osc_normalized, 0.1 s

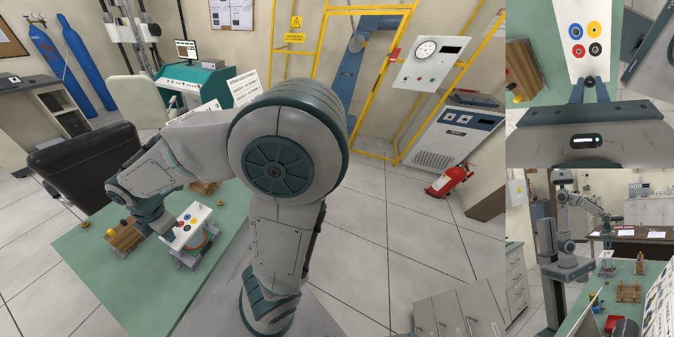R 339 164 1044, 1 0 -100, -91 -42 0, 21. Base. Camera -8 101 1528, 61 -44 -66, -59 -81 0

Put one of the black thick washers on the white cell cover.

[0.000, 0.000, -0.020, 0.000, 0.000, 0.000, 0.98, 0.000, 0.000, 0.000]
